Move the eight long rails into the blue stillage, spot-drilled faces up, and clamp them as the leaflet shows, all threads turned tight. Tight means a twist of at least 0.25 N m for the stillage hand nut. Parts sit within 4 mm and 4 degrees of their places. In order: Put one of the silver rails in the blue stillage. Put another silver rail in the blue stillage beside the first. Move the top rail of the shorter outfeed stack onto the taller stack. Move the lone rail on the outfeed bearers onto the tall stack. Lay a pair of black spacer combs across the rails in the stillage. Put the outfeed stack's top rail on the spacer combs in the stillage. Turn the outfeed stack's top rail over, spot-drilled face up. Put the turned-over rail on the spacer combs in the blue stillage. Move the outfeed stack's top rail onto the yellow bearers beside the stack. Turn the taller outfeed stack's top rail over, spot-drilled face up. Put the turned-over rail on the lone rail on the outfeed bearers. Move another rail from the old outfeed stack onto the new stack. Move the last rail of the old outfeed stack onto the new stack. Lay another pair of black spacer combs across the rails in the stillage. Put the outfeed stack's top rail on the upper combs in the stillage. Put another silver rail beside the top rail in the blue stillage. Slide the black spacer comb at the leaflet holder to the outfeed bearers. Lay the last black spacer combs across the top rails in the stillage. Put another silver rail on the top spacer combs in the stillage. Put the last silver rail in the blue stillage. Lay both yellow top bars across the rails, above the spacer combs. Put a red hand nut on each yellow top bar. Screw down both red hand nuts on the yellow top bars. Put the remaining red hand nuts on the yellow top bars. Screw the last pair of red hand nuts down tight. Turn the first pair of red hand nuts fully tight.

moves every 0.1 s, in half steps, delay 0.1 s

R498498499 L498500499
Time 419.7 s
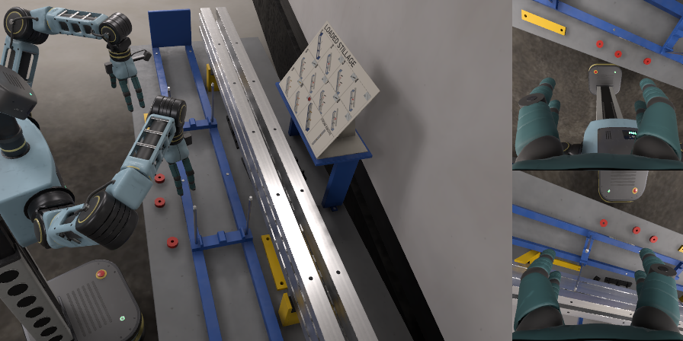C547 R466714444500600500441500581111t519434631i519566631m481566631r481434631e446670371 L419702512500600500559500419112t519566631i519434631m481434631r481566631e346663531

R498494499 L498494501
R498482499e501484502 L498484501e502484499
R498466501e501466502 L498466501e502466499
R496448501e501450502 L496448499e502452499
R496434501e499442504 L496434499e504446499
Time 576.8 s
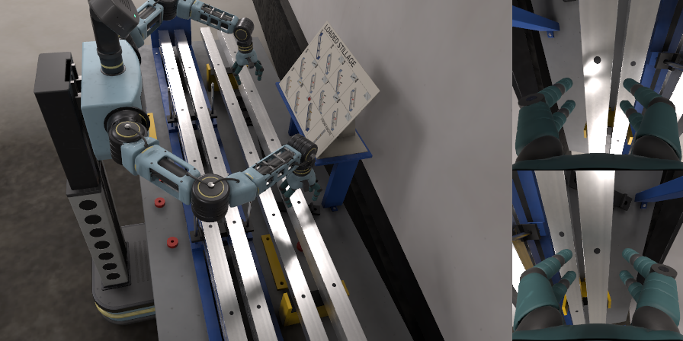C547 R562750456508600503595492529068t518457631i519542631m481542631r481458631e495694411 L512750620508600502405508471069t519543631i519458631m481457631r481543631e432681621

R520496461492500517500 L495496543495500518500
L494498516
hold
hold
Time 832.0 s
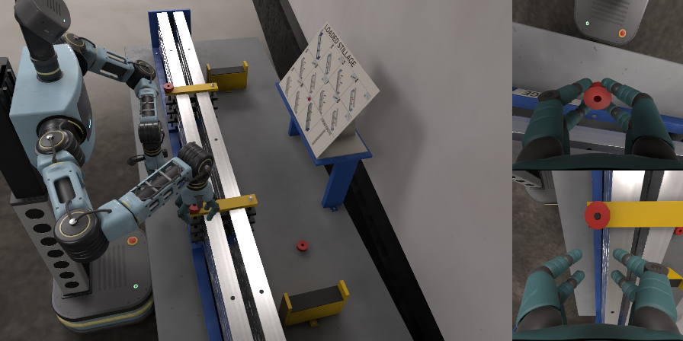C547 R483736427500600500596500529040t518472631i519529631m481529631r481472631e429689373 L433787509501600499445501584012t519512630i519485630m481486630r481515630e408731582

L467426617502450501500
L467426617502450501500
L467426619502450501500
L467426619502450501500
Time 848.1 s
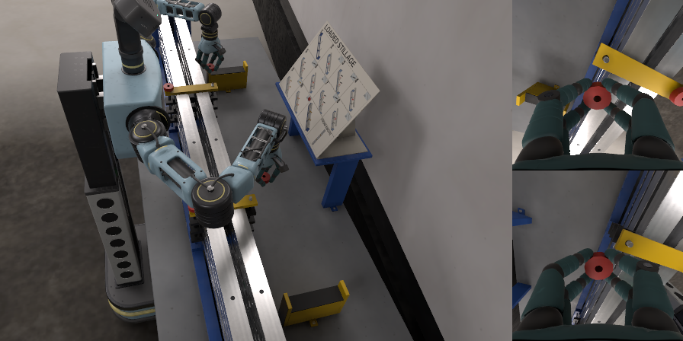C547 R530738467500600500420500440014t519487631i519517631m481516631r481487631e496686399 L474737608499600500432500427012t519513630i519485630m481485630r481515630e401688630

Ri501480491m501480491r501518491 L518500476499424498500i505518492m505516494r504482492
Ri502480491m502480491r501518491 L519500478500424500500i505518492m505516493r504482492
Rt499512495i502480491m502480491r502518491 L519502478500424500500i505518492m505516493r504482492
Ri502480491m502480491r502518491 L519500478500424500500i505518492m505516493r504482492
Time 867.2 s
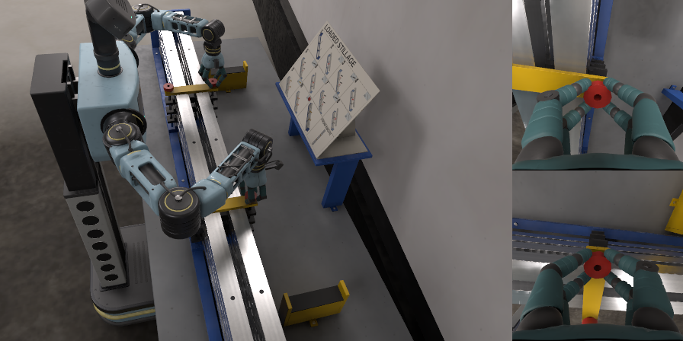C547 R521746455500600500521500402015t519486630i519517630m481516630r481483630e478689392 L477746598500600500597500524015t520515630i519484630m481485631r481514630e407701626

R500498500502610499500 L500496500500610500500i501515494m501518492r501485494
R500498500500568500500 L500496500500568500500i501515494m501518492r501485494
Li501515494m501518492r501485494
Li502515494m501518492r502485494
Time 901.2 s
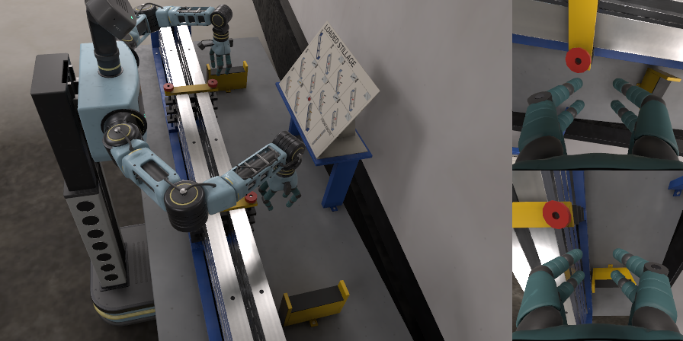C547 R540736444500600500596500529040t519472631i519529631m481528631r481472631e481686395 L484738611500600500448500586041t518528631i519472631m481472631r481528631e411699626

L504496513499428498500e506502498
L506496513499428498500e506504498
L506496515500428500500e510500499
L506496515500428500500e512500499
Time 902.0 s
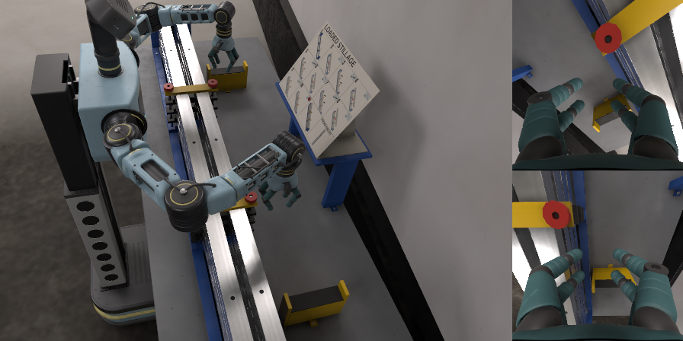C547 R540736444500600500596500529040t519472631i519529631m481528631r481472631e481686395 L486737616500600500402500519041t518528631i519472631m481472631r481528631e412700626

L506496513502430499500
L506496513502434499500
L503498510499452498500
L499498504499472498500
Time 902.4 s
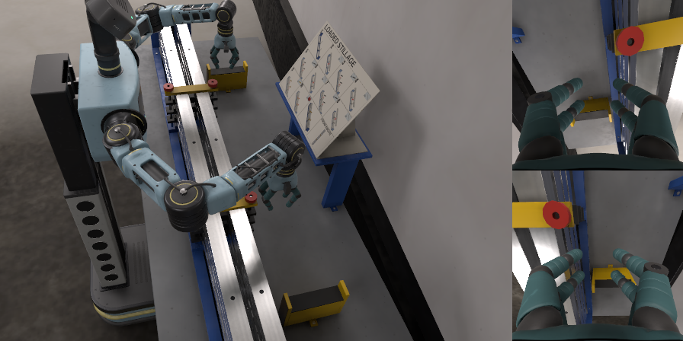C547 R540736444500600500596500528040t519472631i519529631m481528631r481472631e481686395 L488736618500600500402500479041t518528631i519472631m481472631r481528631e414700626

hold
hold
hold
L500500500
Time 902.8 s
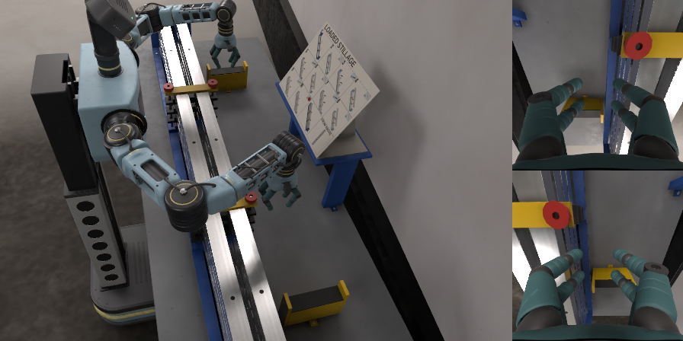C547 R540736444500600500596500528040t519472631i519529631m481528631r481472631e481686395 L488736618500600500404500471041t518528631i519472631m481472631r481528631e413700626

hold
hold
B496500500
B485500500
B469500500
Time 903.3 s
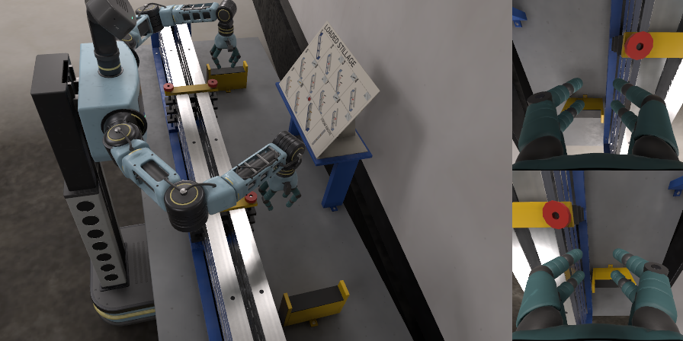C547 R540737444500600500596500529040t519472631i519529631m481528631r481472631e479686394 L487737618500600500404500471041t518528631i519472631m481472631r481528631e411700625

B455500500
B446500500
B442500500
L500500500 B445500500
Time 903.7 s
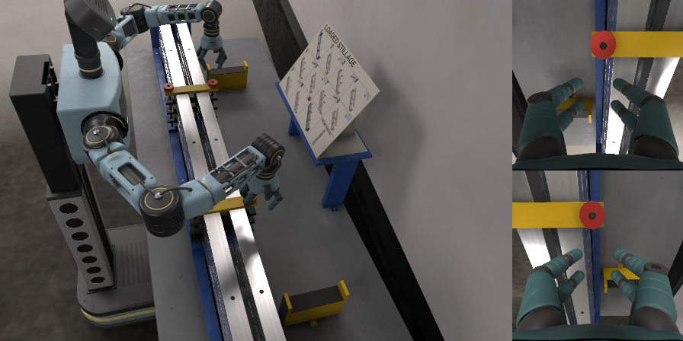C547 R520736438500600500596500529040t519472631i519529631m481528631r481472631e458686388 L467736613501600500404501472041t518528631i519472631m481472631r481528631e390700619

B453500500
B467500500
B483500500
hold
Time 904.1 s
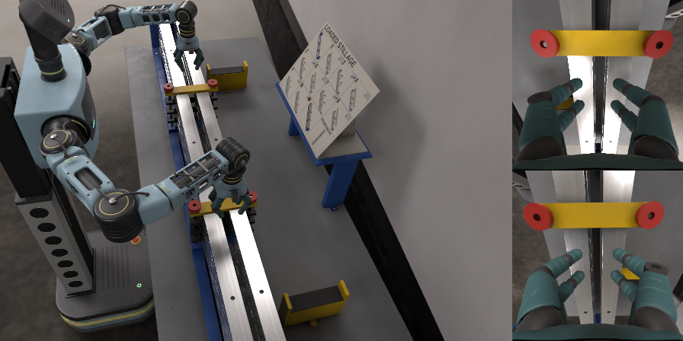C547 R503736433500600500596500529040t519472631i519529631m481528631r481472631e445686385 L450736608501600500404501472041t518528631i519472631m481472631r481528631e377700615

hold
hold
hold
hold
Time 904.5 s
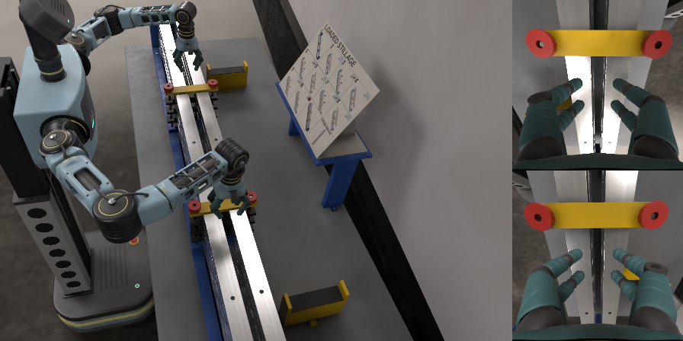C547 R505737433500600500596500529040t519472631i519529631m481528631r481472631e445686385 L452737608500600500404500472041t518528631i519472631m481472631r481528631e377700615

hold
hold
hold
R490502503500470500500t500499500i500501500m500501500r500499500 L486504479500470500500t500501500i500499500m500499500r500501500
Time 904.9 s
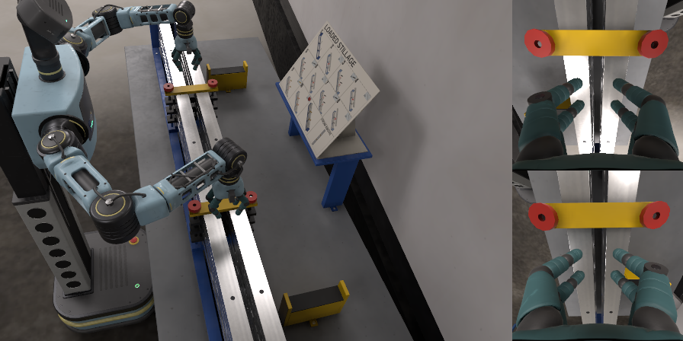C547 R504736433500600500596500528040t519472631i519529631m481528631r481472631e445686385 L451736608500600500404500471041t518528631i519472631m481472631r481528631e377700615

R479502506500438500500 L467506457500442500500
R469502507500412500500 L453508438500418500500
R465502508500404500500 L448508434500410500500
R467502509500404500500 L449510431498408501500
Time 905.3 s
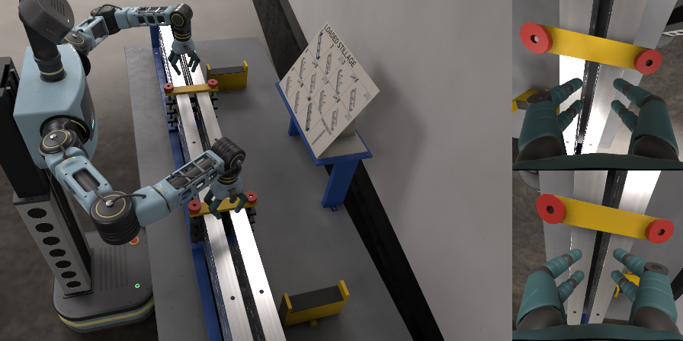C547 R501737434500600500581500559042t519471631i519529631m481529631r481471631e443687383 L446738601501600500418501443042t518529631i519471631m481471631r481529631e372700616

R470504511500404500500 L452510433498408501500
R470504511500404500500 L454510434498410501500
R470504511500402500500e492498494 L455510438499416502500
R468504511500402500500e492496494 L467506455498440501500
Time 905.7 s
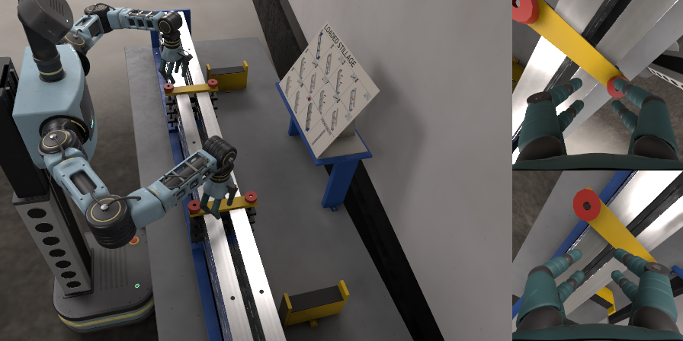C547 R497737436500600500544500590042t519471631i519529631m481529631r481471631e442688382 L440739592501600501451501413042t518529631i519471631m481471631r481529631e368699616

R468504511500402500500 L478504473498464501500
R468504511500404500500
R470504511500404500500
R470504511498404501500
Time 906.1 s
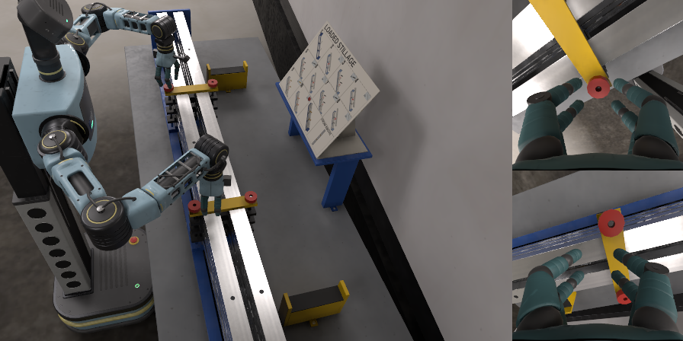C547 R491738438501600500483500598042t519471631i519529631m481529631r481471631e440688380 L435740586500600500477500403042t518529631i519471631m481471631r481529631e366698616

R467504509498402501500
R467504509498402501500
R467504509501402502500
R467504509501404502500
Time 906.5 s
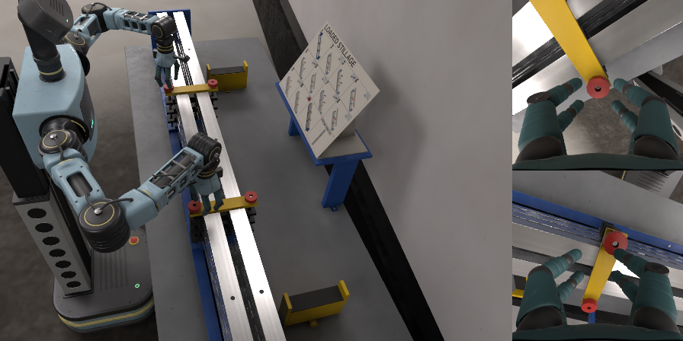C547 R486739440501600500433501574042t519471631i519529631m481529631r481471631e439689379 L435740586500600500477500403042t518529631i519471631m481471631r481529631e366698616

R468504511500404500500
R470504511500406500500e496496499
R472502510500412500500
R479502506500436500500
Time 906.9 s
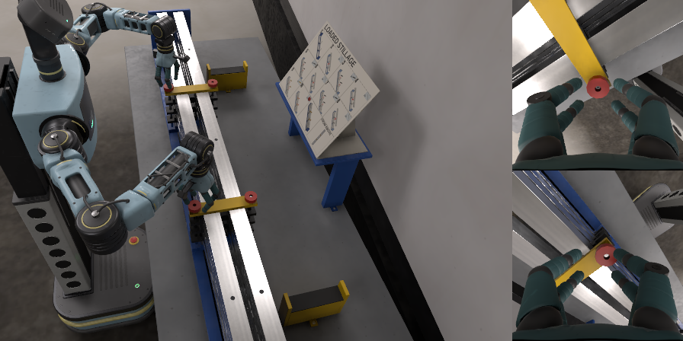C547 R481740441500600500404500528042t519471631i519529631m481529631r481471631e438689378 L435740586500600500477500403042t518529631i519471631m481471631r481529631e366698616

R486500502500462500500
hold
hold
hold
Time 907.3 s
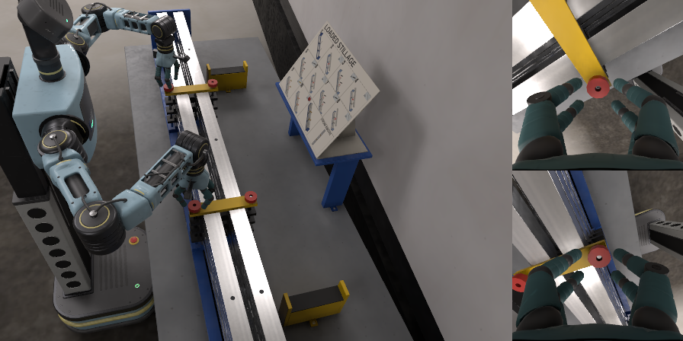C547 R479740442500600500400500506042t519471631i519529631m481529631r481471631e437689378 L435740586500600500477500403042t518529631i519471631m481471631r481529631e366698616

hold
R496512501 L498512499
R496526501 L498524499
R494538500 L496536499
R494538500 L495536497
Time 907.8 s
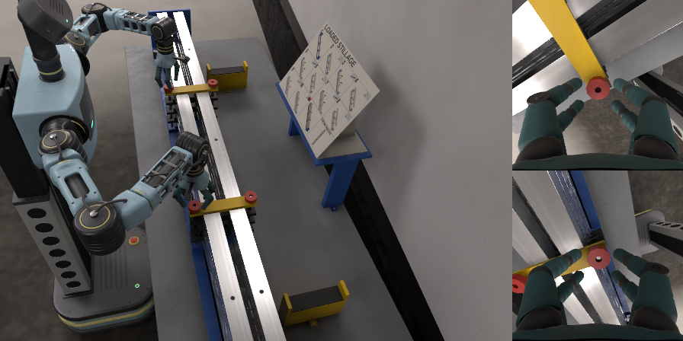C547 R479743442500600500400500506042t519471631i519529631m481529631r481471631e437689378 L435742586500600500477500403042t518529631i519471631m481471631r481529631e366699616

R494528500 L496528499
L498514499
hold
hold
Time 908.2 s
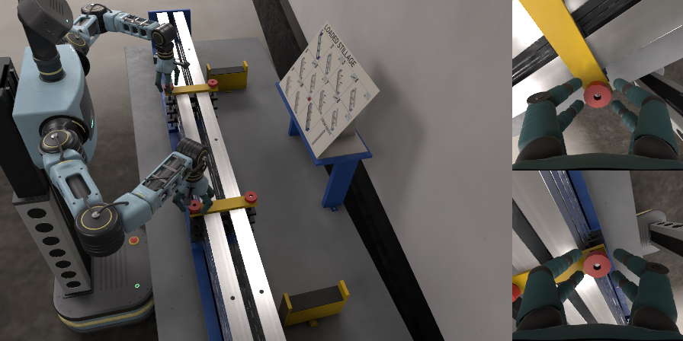C547 R478747442500600500400500506042t519471631i519529631m481529631r481471631e437690378 L435747586500600500477500403042t518529631i519471631m481471631r481529631e365699616

hold
Rt500504500i500495500m500495500r500505500 Lt500495500i500505500m500505500r500494500
hold
Rt500504500m500495500r500505500 Lt500495500i500505500m500505500r500494500
Rt500504500i500495500m500495500r500505500 Lt500495500i500505500m500505500r500494500
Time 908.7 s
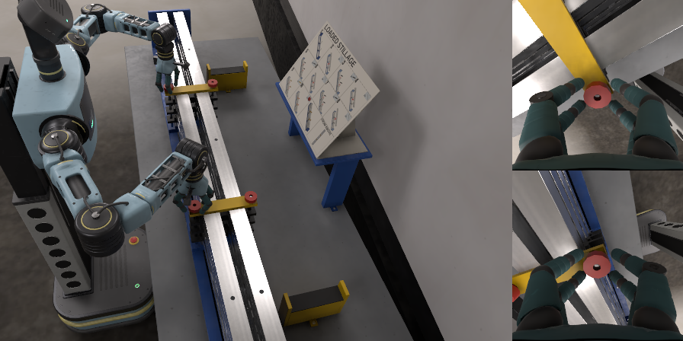C547 R478747442500600500400500506034t519475631i519525631m481524631r481475631e437690378 L435747586500600500477500403033t518524631i519475631m481475631r481524631e365699616

Rt500504500m500495500r500505500 Lt500495500i500505500m500505500r500494500
Rt500504500i500496500m500495500r500505500 Lt500495500i500505500m500505500r500494500
Rt500504500i500496500m500495500r500505500 Lt500495500i500505500m500505500r500494500
Rt500504500i500496500m500495500r500505500 Lt500495500i500505500m500505500r500494500
